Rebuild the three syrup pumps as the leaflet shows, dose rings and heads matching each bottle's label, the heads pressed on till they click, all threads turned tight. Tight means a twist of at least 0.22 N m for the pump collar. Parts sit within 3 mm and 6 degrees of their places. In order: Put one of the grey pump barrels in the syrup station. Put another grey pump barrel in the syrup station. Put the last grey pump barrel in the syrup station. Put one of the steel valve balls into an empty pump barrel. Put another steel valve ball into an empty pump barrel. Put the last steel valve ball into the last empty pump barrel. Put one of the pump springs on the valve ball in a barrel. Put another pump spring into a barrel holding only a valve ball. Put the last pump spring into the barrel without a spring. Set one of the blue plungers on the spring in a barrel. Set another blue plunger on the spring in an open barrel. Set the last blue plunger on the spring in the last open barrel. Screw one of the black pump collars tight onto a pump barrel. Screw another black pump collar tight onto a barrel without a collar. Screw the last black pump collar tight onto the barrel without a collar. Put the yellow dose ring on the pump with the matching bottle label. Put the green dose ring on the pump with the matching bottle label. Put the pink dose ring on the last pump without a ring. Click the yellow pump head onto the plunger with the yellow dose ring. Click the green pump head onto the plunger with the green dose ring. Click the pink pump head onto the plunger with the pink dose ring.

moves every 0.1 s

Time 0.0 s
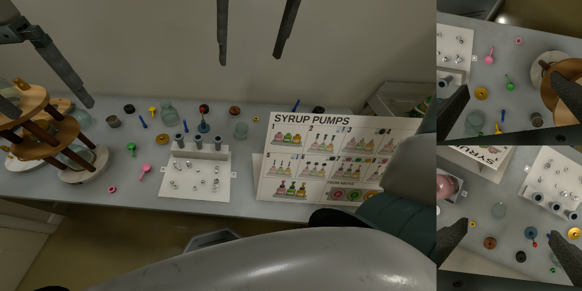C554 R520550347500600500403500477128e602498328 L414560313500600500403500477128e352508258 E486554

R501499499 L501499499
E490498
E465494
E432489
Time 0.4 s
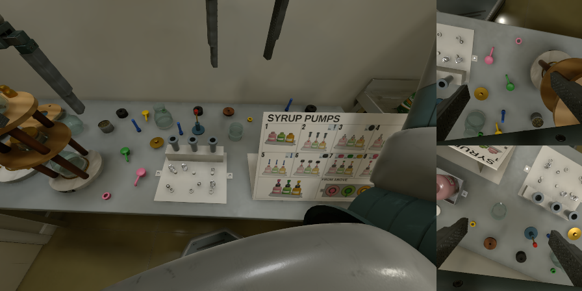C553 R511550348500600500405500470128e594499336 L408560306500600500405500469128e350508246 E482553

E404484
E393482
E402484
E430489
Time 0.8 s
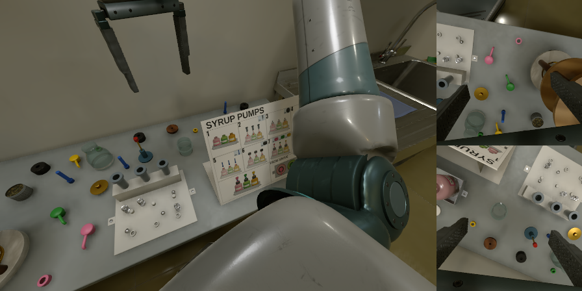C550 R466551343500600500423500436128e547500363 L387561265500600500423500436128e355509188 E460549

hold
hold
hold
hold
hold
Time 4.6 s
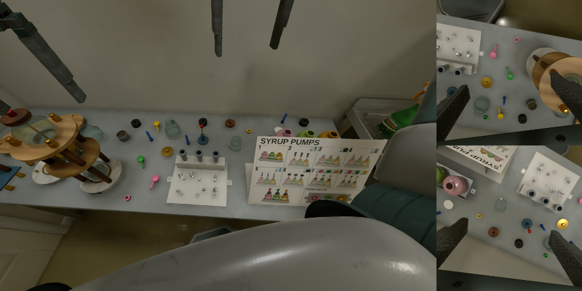C556 R518548347500600500403500475128e599498330 L412558311500600500403500475128e351508254 E485555

R501483499e500481503 L501483499e499480502
hold
hold
hold
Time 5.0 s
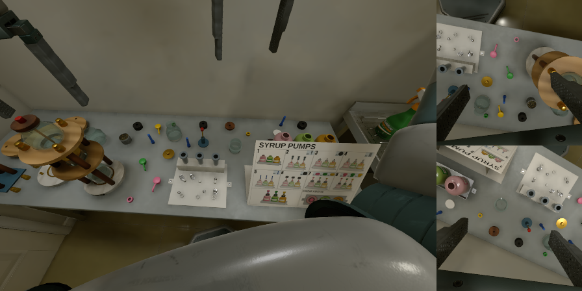C555 R518550348500600500403500475128e600498331 L412559311500600500403500475128e351507255 E485555

hold
hold
hold
B501504495
B503514481
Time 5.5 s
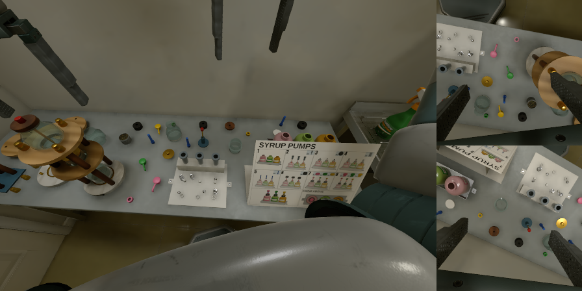C555 R518549347500600500403500475128e599498331 L412559311500600500403500475128e351507255 E485555

R499499499 L499499499 B505527463
B508537448
B510543440
B511545438
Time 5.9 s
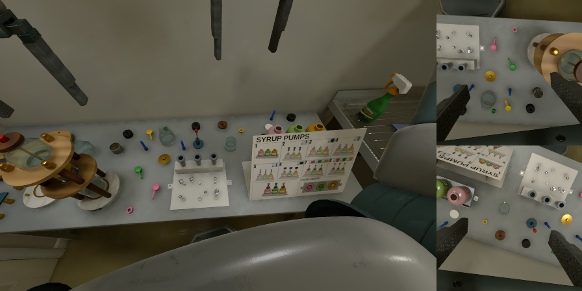C555 R517549348500600500403500475128e599498331 L412559311500600500403500475128e350507255 E485555

B510541443
B508533453
B505521468
B502509486
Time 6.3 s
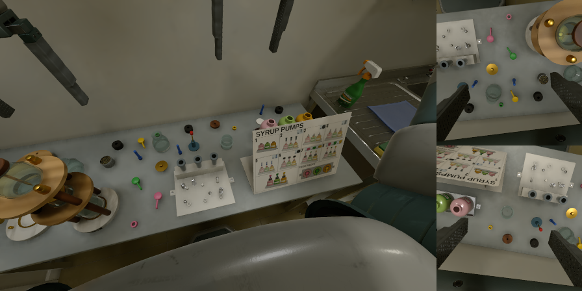C556 R518549348500600500403500475128e601498331 L413560311501600499403500475128e353507255 E485555

hold
hold
hold
hold
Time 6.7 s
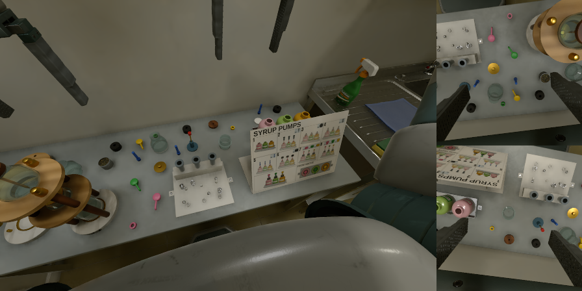C555 R518549347500600500403500475128e599498331 L412559311500600500403500475128e350507254 E485555

hold
hold
hold
hold
